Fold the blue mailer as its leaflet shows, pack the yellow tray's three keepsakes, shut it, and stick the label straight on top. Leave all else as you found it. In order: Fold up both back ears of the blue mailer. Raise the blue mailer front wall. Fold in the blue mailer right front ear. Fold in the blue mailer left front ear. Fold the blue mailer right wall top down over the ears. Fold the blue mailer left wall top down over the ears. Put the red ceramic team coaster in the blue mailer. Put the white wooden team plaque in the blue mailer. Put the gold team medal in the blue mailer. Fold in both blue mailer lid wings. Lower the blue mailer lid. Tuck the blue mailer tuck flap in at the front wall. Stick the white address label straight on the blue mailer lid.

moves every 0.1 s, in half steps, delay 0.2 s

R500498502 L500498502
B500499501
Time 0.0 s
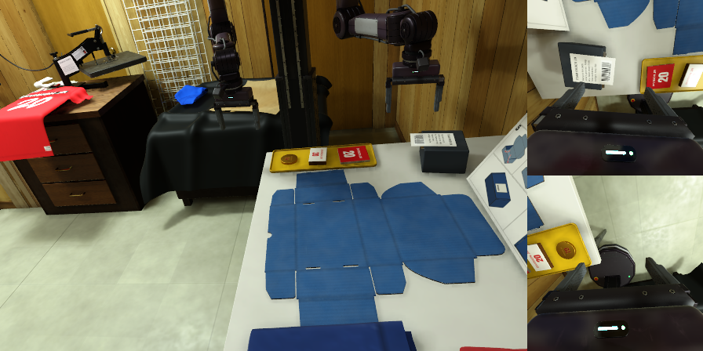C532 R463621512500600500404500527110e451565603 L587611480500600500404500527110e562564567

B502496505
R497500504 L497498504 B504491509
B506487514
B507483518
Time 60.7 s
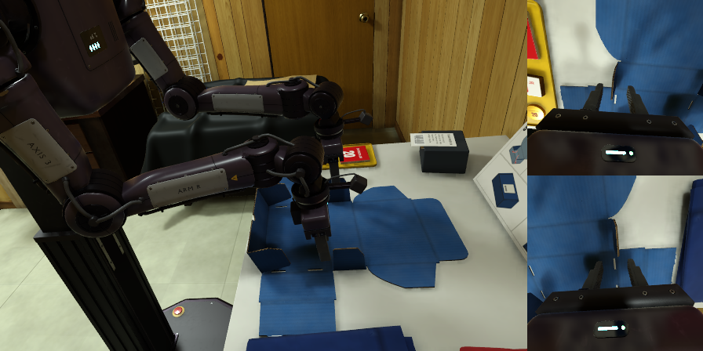C532 R511636383508600499492500400045e418579368 L527635441502600500492500400044e438575469

R500518500503500517500 L501546496503498521500
R496508499 L494522499502500511500
R496500501500500502500
L494496501500500500500
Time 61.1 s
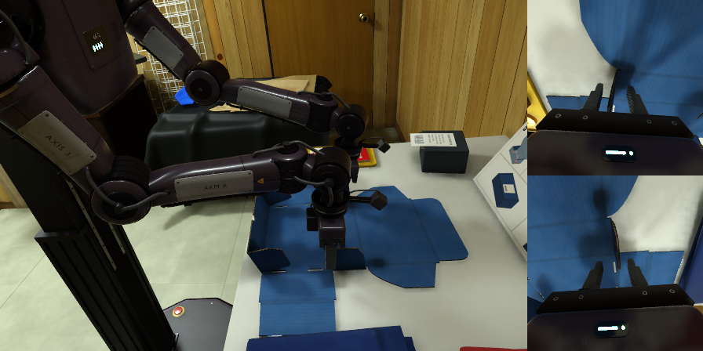C532 R513642382493600501492500400045e428576371 L529648440483599501493500400044e454565464

L496498501500500500460
L500498500500500500460
L498500500500500500460
L498498500
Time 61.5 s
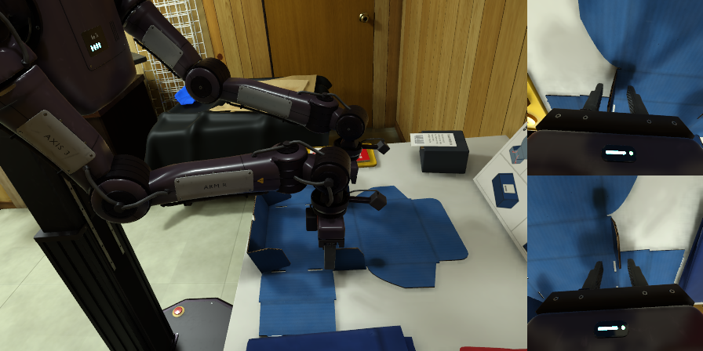C532 R513642383493600501492500400045e429575371 L528648440482598501493500400044e455563464

hold
L496496501500500500469
hold
hold
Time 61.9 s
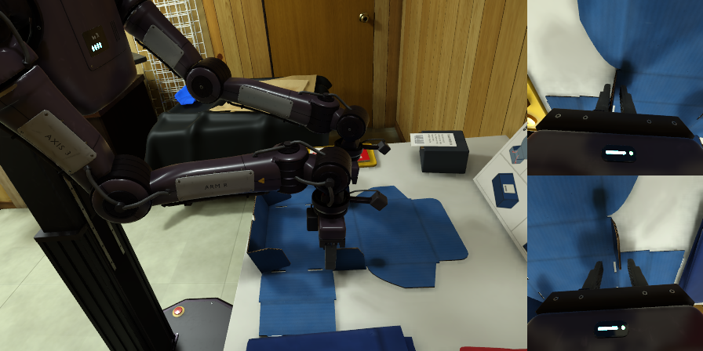C532 R513642383493600501492500400045e428575371 L528648440482598501493500400010e455563464

L498498502499500496500
L496494501499500484500
L493490503497498469500
L489488502496500463500
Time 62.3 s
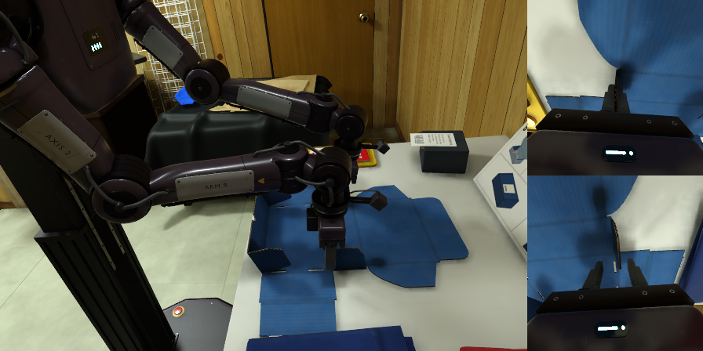C532 R513642383493600501492500400045e428575371 L528648440485599501493500400003e454564464

L489488502496500463500
L492490501498500461500
L492490499498500461500
L490490498497500461500
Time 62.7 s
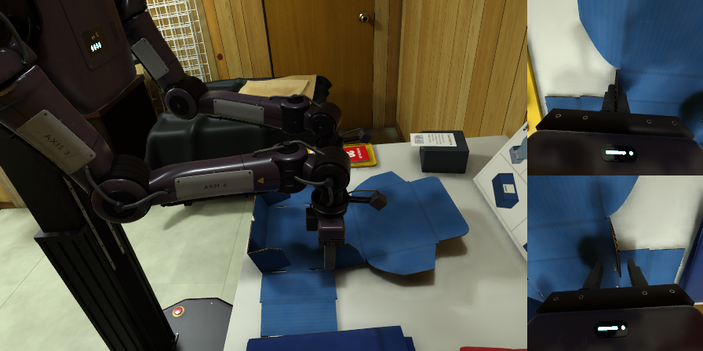C532 R513641383493600501492500400045e428575371 L527645441511599499493500400003e438575470

L490492500497500461500
L490492500497500461500e459504564
L490492500497500461500
L488494500497502461500
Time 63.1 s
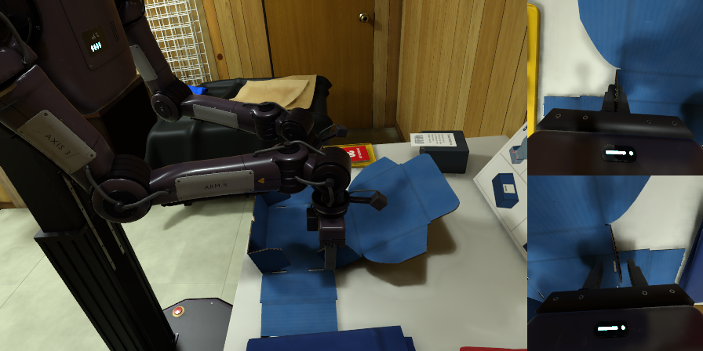C532 R513642383493600501492500400045e429575371 L525643441538593497493500400003e424579481

L488496500498502465500
L492496501497500479500
L496498499499500492500
hold
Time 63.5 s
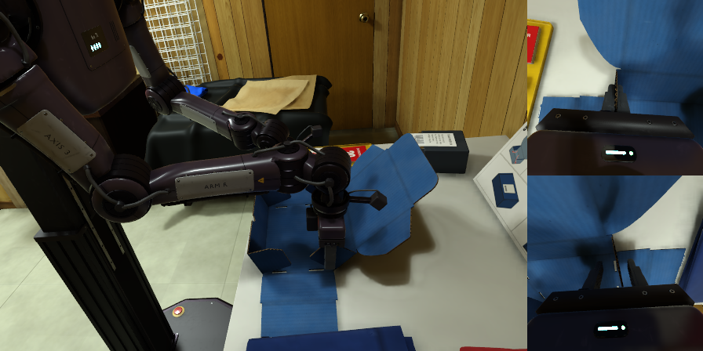C532 R513642383493600501492500400045e429575371 L522642441560580495493499400003e417578494

R498498498500500500460
R498498500500500500460
R498498500500500500460
hold
hold
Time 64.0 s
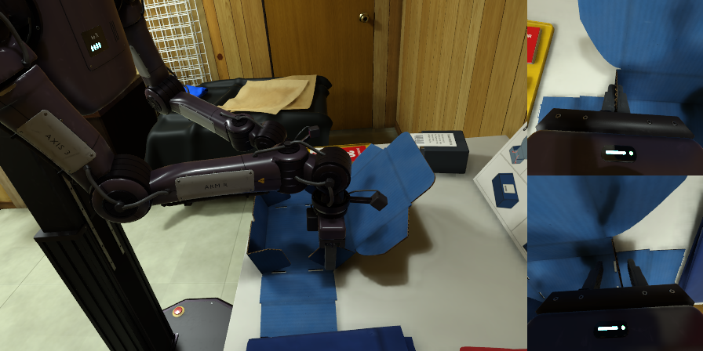C532 R513642383493600501492500400045e429575371 L522642441560580495493500400003e417578494

R498498500500500500469
hold
hold
hold
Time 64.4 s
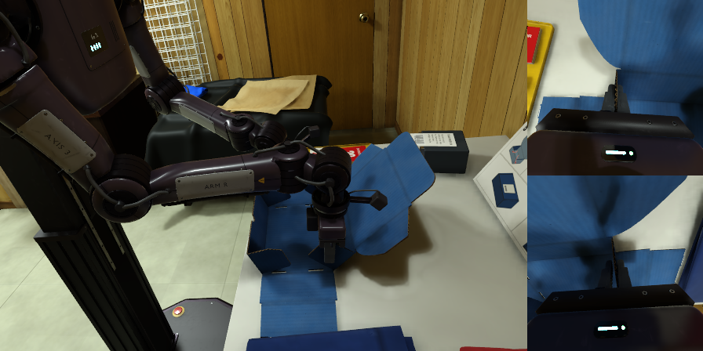C532 R513641383493600501492500400003e429575371 L522642441560580495493500400003e417578494

hold
hold
hold
L500498500500500498533
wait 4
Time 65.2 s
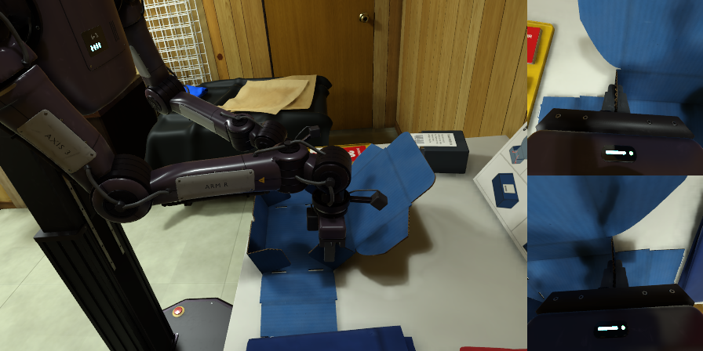C532 R513641383493600500492500400002e429575371 L523642441560580496493500400003e417578494

hold
R498500500
hold
L490498500498500498500
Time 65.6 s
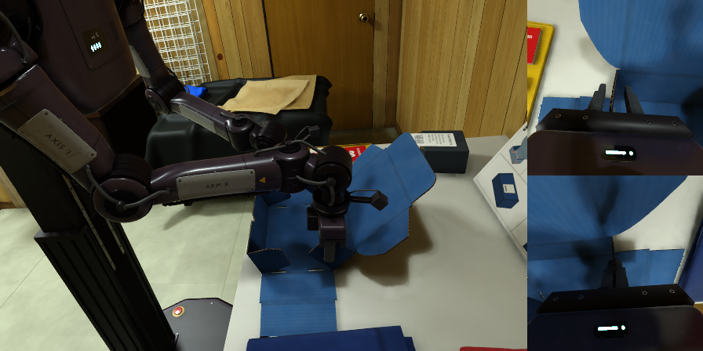C532 R513641383492600500492500400002e429575371 L523642441561579496493500400036e417578494

L467492503499500496500
R498500500501500494500 L442488504499500494500
R494502501499500482500 L434492505501500494500
R490502500499500469500e442518506 L437496503
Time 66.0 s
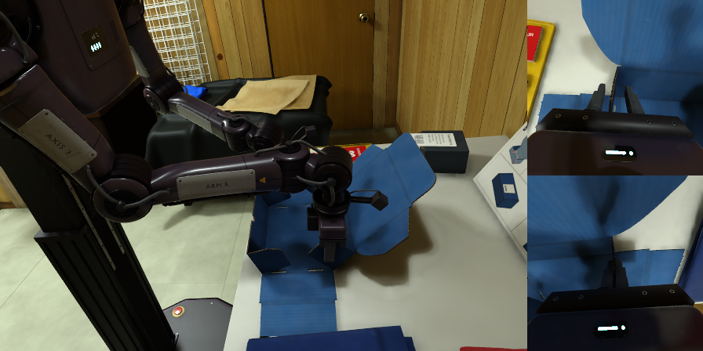C532 R513641383492600500492500400002e429575371 L520641441562578495493499400036e414578496

R486504500498500465500 L439502504
R488504500498500465500 L444510505500500500495
R488504500497500467500 L467516503
R489506502497500467500 L490520500500500500488
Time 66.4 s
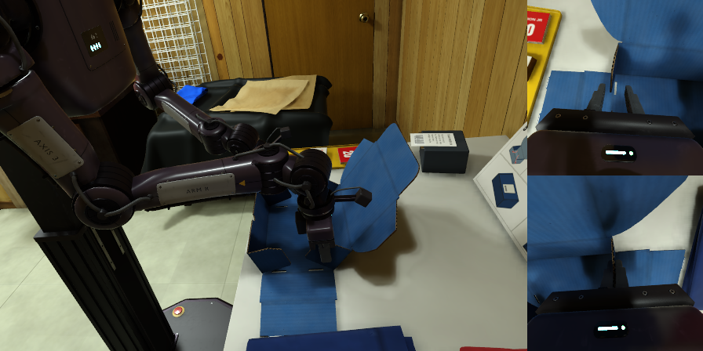C532 R511642383510599500493500400002e418578371 L506641442564577495493500400036e406576502

R490508500498500465500 L505520497
R490506500498500465500 L514516498
R490508498497500467500 L518512499
R490508500497500467500 L516512499
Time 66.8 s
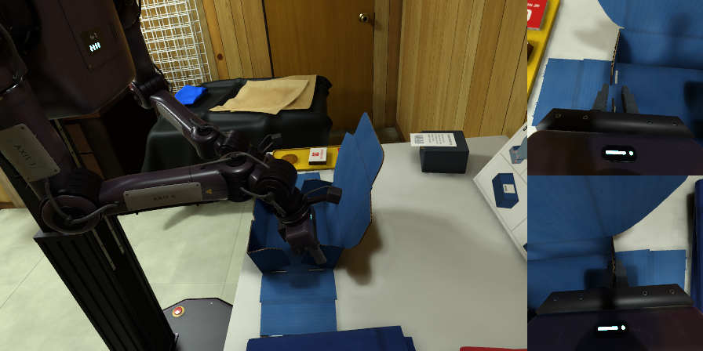C532 R509643383535594498493500400002e403580374 L502645442564577495492500400024e404576502

R490508498497500467500 L517512497
R492508501499500469500 L517512497e517504493
R494504499499500482500 Le513502498
L500504500
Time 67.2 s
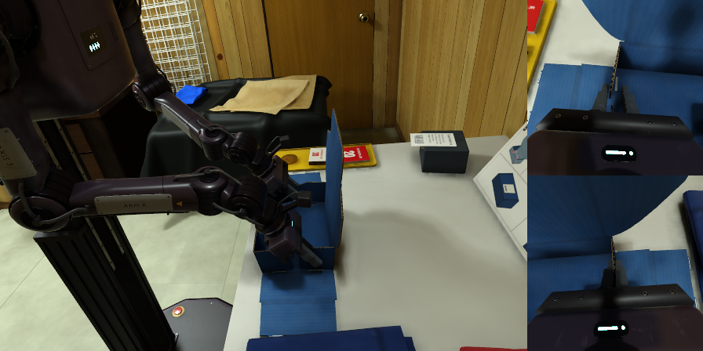C532 R507645383557582496493500400002e390578375 L507647442564577495493500400024e407577499

hold
L496502501500500498477
hold
hold
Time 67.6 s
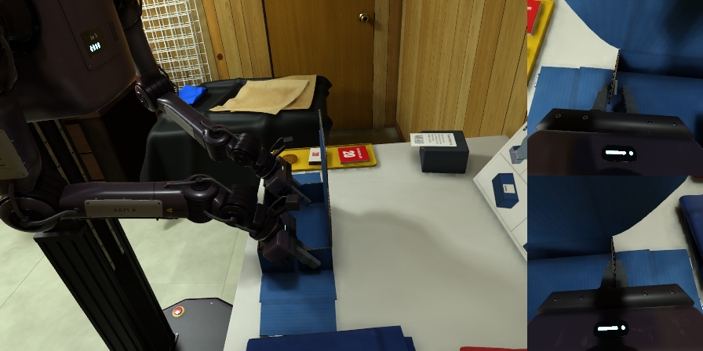C532 R507645383563577496493500400002e386578375 L508647442564577495493500400024e408577499

hold
hold
hold
hold
hold
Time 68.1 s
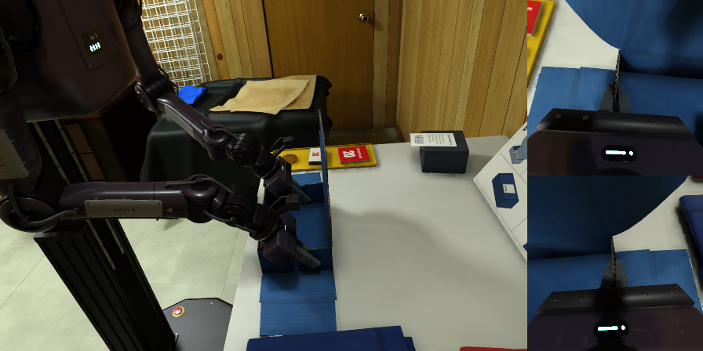C532 R507645383563577496493500400002e386578375 L508647442564577495493500400003e408577499

R498500500500500498534
hold
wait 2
R500498500500500500500
hold
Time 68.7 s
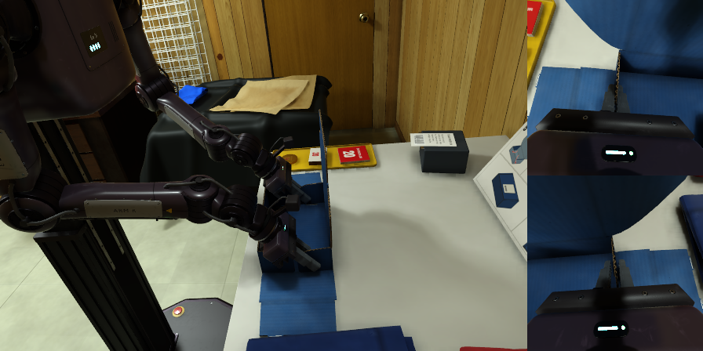C532 R507645383564577496493500400028e386578375 L508647442564577495493500400003e408577499

R494490501
R469464503
R447438503
R439426504
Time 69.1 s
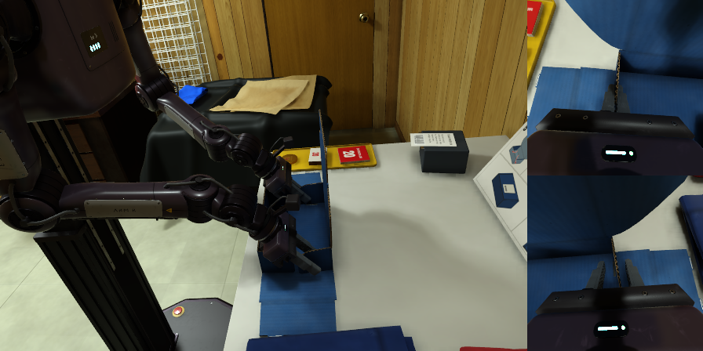C532 R506645383563577496493500400036e386578375 L508647442564577495493500400003e408577499

R443428498502500500464 L496504499496500499500
R461440477508500501500 L496504501486500502500
R481452454514500502500 L497504504475500502500
R499460437517500505500e490492512 L497504504473500502500
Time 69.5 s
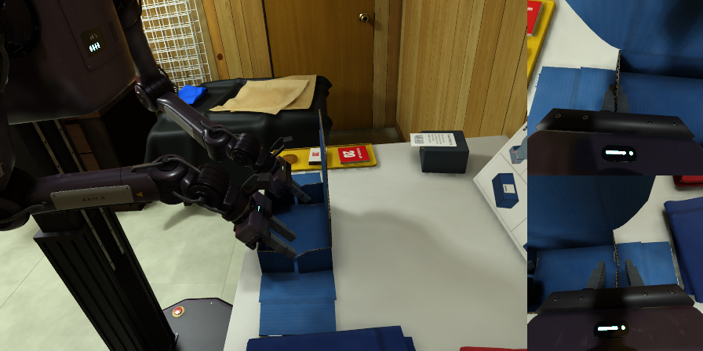C532 R493628383563577497493502400036e370573373 L508647442564577493493497400003e407577500

R506468432519498505500e509500528 L497504504475500502500
R506476432517498505500e527510521 L497504504484500501500
R503484434517500505500e543518507 L496504501492500501500
R506488432518500503500e561526490
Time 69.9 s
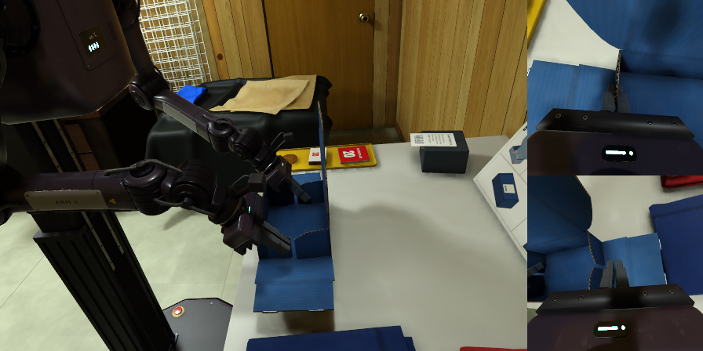C532 R493621371561579506493513401000e370572375 L508647443563575480493480402003e404576502

R507504424518498501500e570528471
R506516418520498499500e574526456
R509520414523498498500
R507518422518498499500
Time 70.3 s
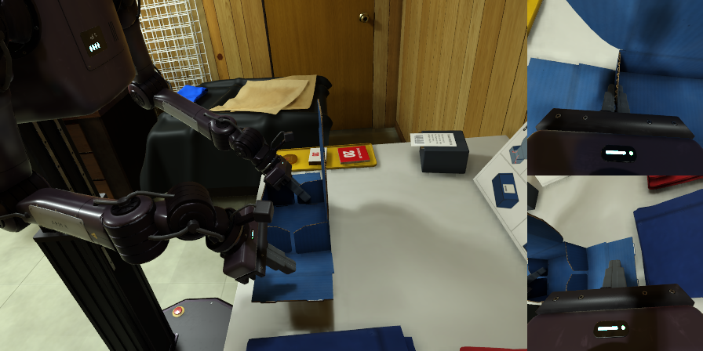C532 R495619355559579516492525403000e381577373 L508647443563575478493477403003e403575502

R504508454510500500500
hold
hold
hold
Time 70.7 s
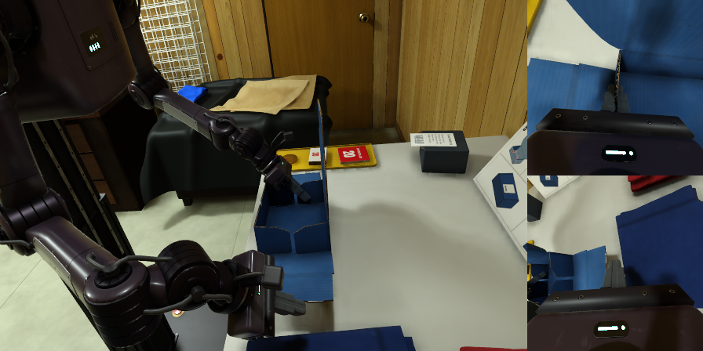C532 R497623339560576526493538408000e393580362 L508647443563575478493478403003e403575503

R498500502
hold
hold
R498500502
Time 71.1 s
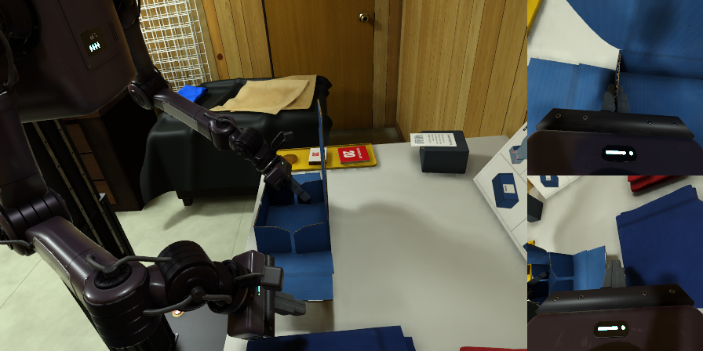C532 R496623339560576526493538408000e393580362 L508647443563575478493477403003e403575503

hold
hold
R500504502
R508538515
R513570529500498500500
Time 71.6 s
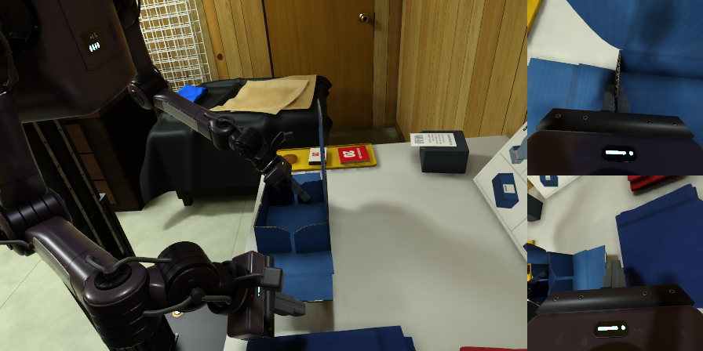C532 R496623339560576526493537408000e393580362 L508647443563575478493477403003e403575503

R509578532
R503564531
R500510524
R501454520e498500522 L498504500500500500500
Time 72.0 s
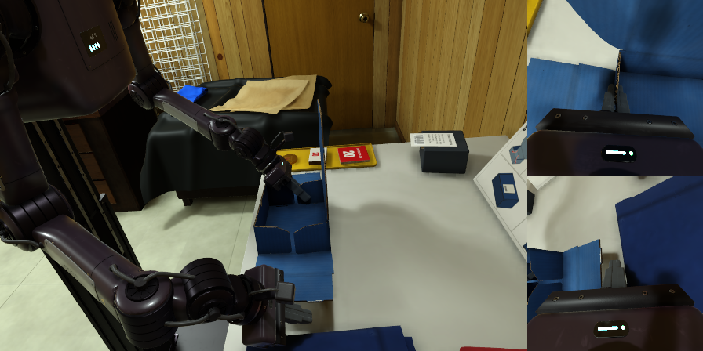C532 R499637345559576527494538408000e392580365 L508647443563575478493477403003e403575503

R500438522 L496504499504500499500
R501448529 L496504499506500499500
R502462535 L496504499510500500500
R501474541500500498540 L496504497516500499500
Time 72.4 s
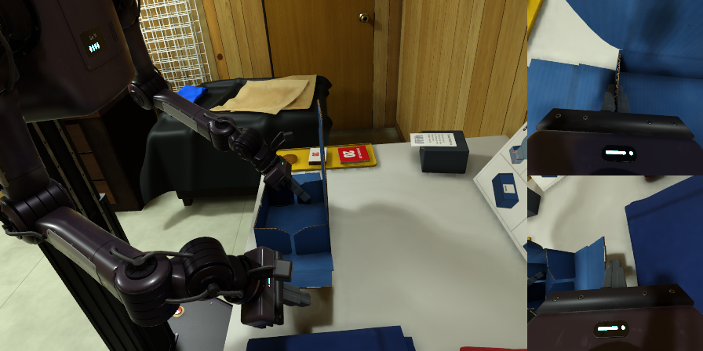C532 R499629350559576527494537407000e391579369 L508647443563575480493480402003e403576502

R502484545500500498540 L496504497518500499500
R504492549500500500540 L496504497518500499500
R503496553500500500540e482494511 L496506497518500499500
R502496557500500500540e474494498 L496506497514500500500
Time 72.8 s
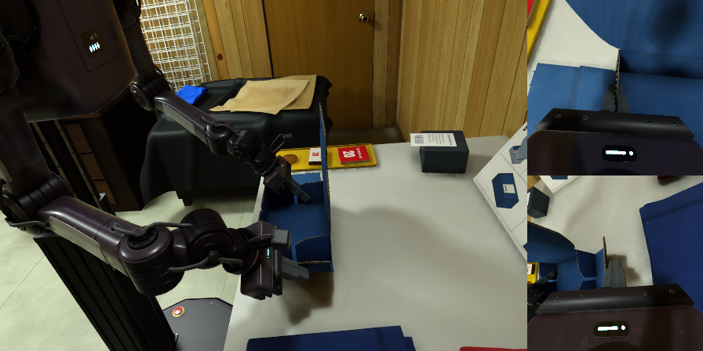C532 R500624359560576527494538408000e389579374 L508647442564576488493491401003e405576501

R503494555500500500540e478494500
R502492557500500500527 L496506499502500500500
R502492559e484496501
R503496555e483498479
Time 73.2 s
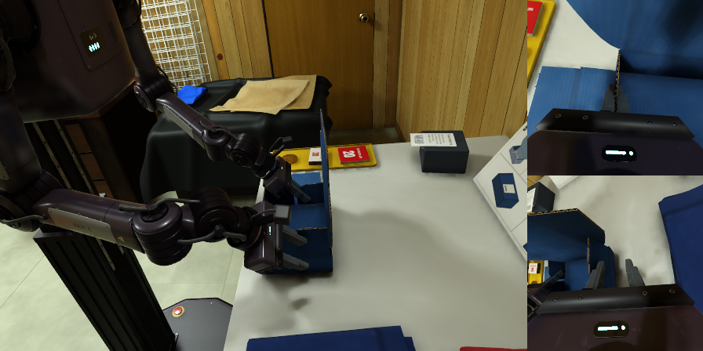C532 R501624371559576527493538408045e384577375 L508647442564576495493499400003e408577499

R503504541e490500476
R501514529
R500526522
R498534522
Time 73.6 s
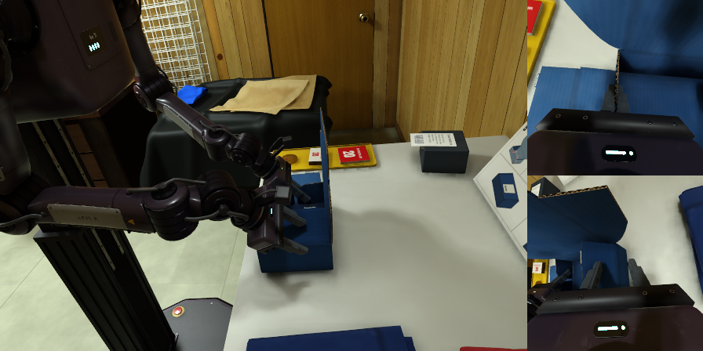C532 R501624382559576526493537407049e381577373 L508647442564576494493499400003e408577499

R501532516500500498500
R502528513501500496500
R504528511497500495500
R505528509490500496496
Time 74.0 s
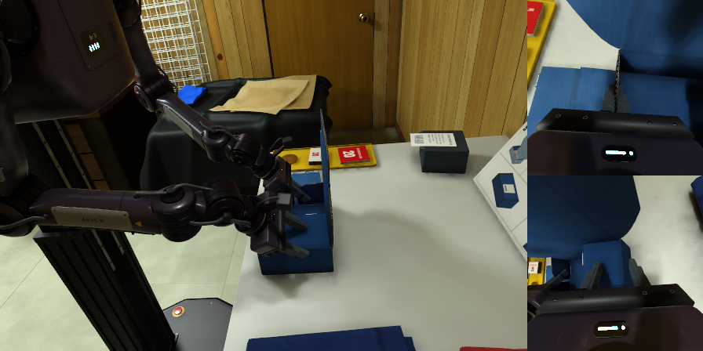C532 R502630385560575526493538408050e380577372 L508647442564576496493500400003e408577499

R505530505482502497500
R506530501476502498493
R504530499472502499500
R502530500468502499500
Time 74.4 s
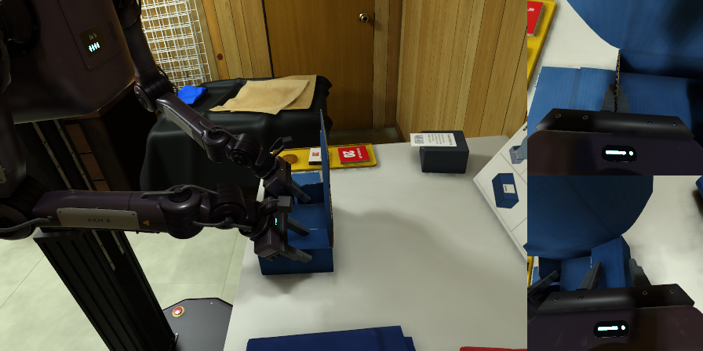C532 R503637387563576519494529404051e380577370 L508647442564576496493500400003e408577499

R504534503468500499500
R502530500468500499482
R499514492471500501500
R498504489477498502500
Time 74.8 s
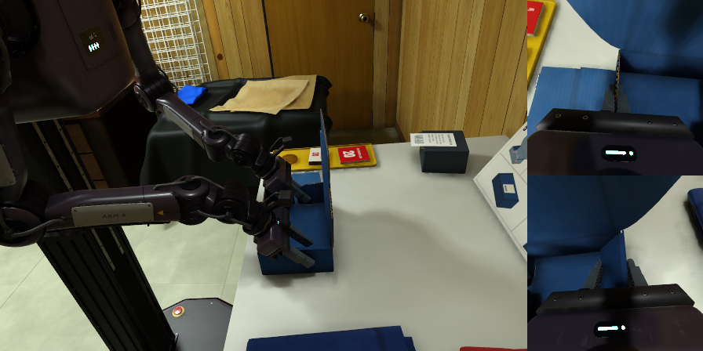C532 R504643387564577500493506400038e384578367 L508647442564576496493500400003e408577499

R499498484479500503500
R498496477481502503500
R497496479487502502500
hold
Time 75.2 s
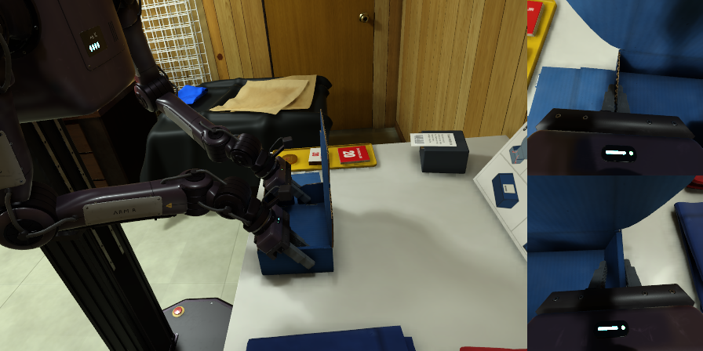C532 R504643385564576488494489401031e388579365 L508647442564577495493500400003e408577499

R498500487496502501492
R500502490496502501490
hold
hold
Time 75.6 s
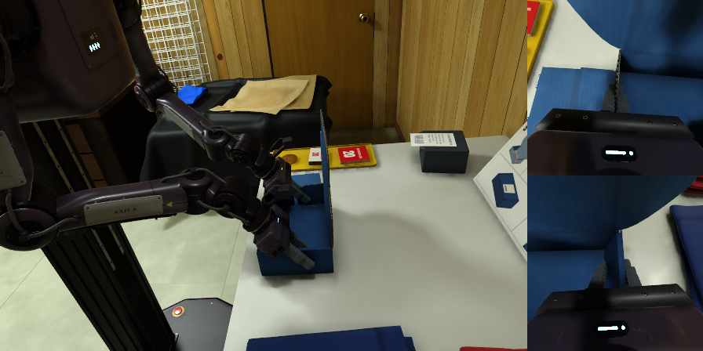C532 R504643384563576486494487401030e388579365 L508647441564576494492499400003e408577499

hold
R500500490496502501490 L497504506
R500502490494502501490
R497502491494502501490
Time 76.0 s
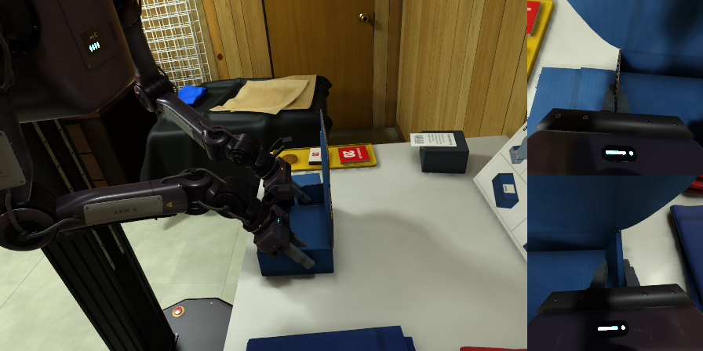C532 R504643384564576487494487401027e388579365 L508647441564576494492499400003e408577499

R497502491494504501490
R499504492494504501490
R499504492494502501490
R499502494492502501490
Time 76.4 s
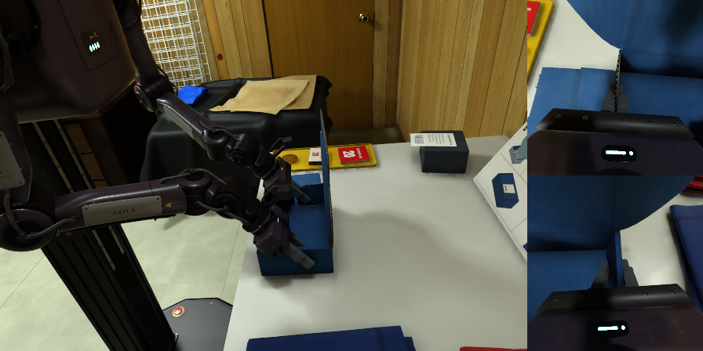C532 R504643383564576487494488401023e388579364 L508647441564576495492499400003e408577499

R499502494492502501490
R501502494494502501490
R501502494494504501490
R501500496
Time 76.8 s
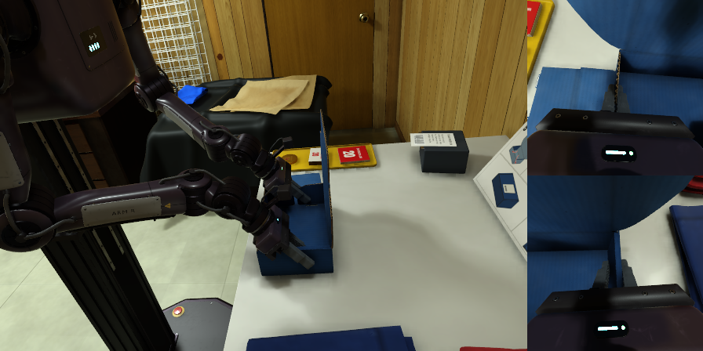C532 R504642383564576487495488401021e388579364 L508647441564576495492499400003e408577499

R501500496
hold
hold
R500502498494502501511
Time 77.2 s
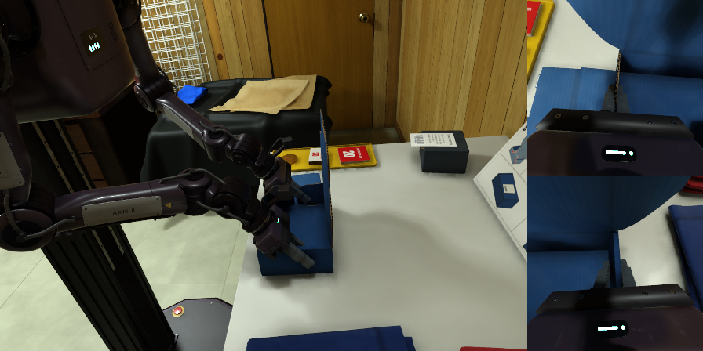C532 R504642383564576486494487401019e388579364 L508647441564576495492499400003e408577499

R500504498
R500508498
hold
hold
R500498498
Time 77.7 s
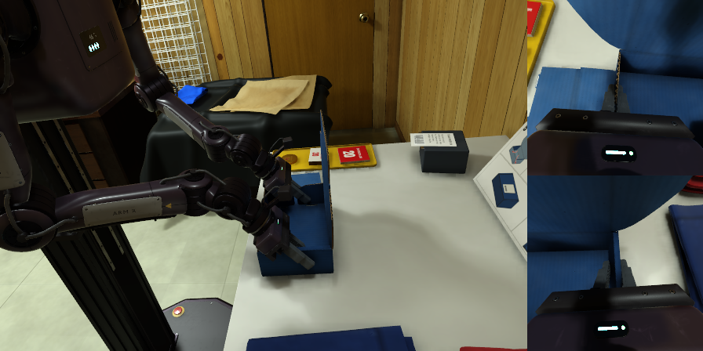C532 R504643383564576486494487401026e388579364 L508647441564576495493500400003e408577499

R500494498
hold
hold
hold
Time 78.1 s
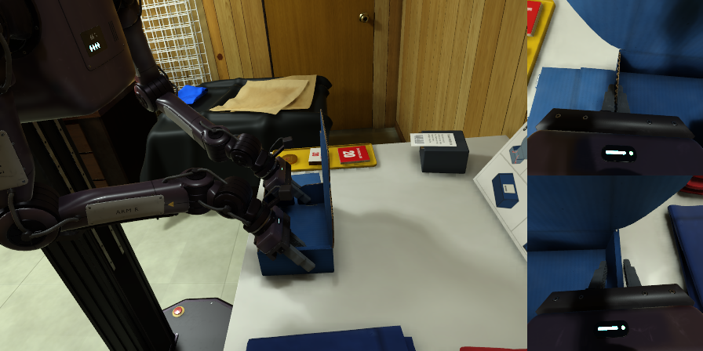C532 R504643383563576484493485401030e389579365 L508647442564576495493499400003e408577499

R498498498500500500470
hold
hold
R498498500
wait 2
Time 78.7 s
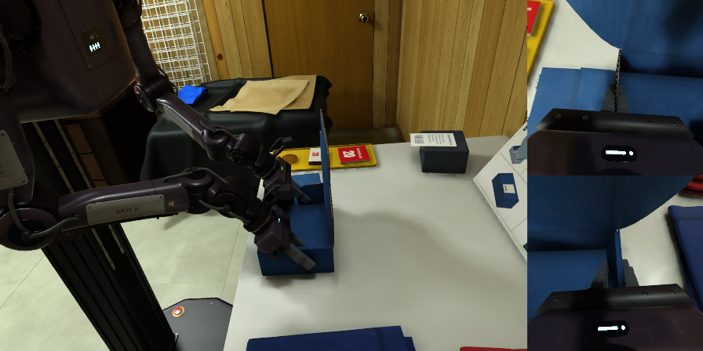C532 R504643383563576485494486401021e389579365 L508647442564576495493499400003e408577499

hold
hold
R498506498494502501506
R498508498
R498512500
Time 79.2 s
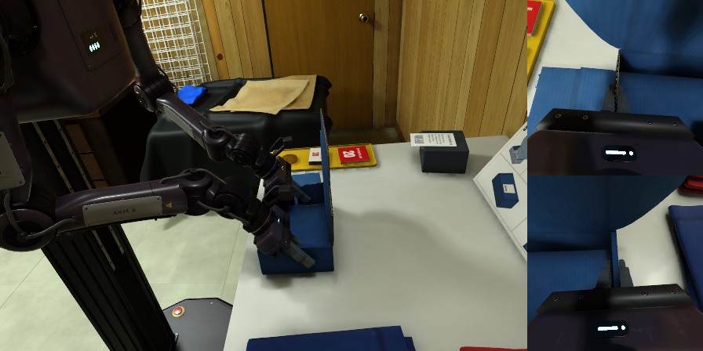C532 R504642383563576486494487401013e388579364 L508647442564577495493499400003e408577499

R498516500
R498516500496500499506
R498522500
R498524500496500501506
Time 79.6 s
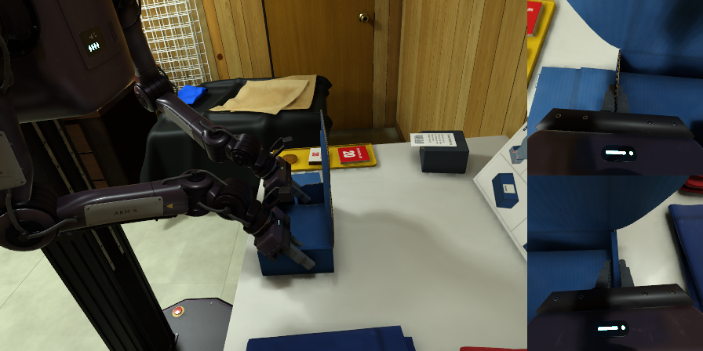C532 R504644382564576485493486401015e388579365 L508647442564577495493500400003e408577499

R496524499495502503506
R496520501
hold
hold
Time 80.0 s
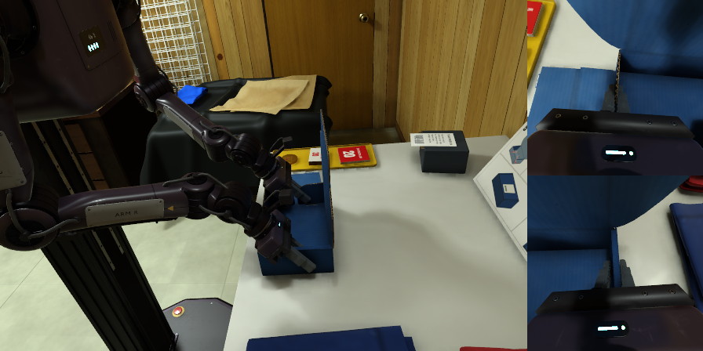C532 R504645382564576485494486401016e389579365 L508647442564577495493500400003e408577499

R497512504506500501490
R497508506514500498500
R497502506517500497500
R497498506517500497493
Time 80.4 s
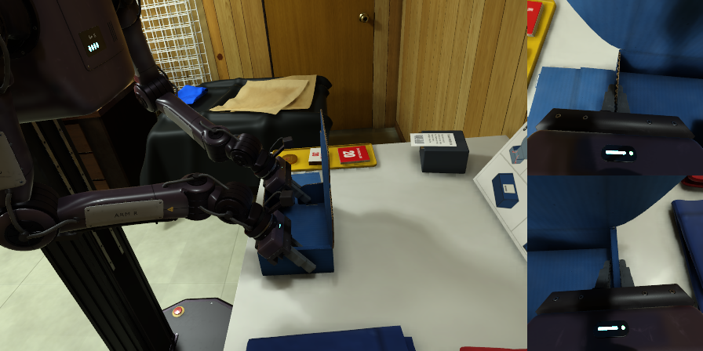C532 R504646382563577488493490401014e389579365 L508647442564577495493500400003e408577499

R497498506511498498494
R497498504502500498495 L496504501500500500533
R497498504500500498495
R499498504500500498495
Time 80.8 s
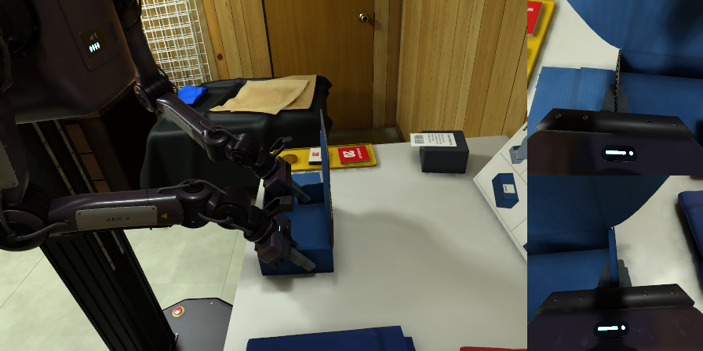C532 R504645383564577496493500400009e386579365 L508647442564577495493500400003e408577499

hold
hold
hold
hold
hold
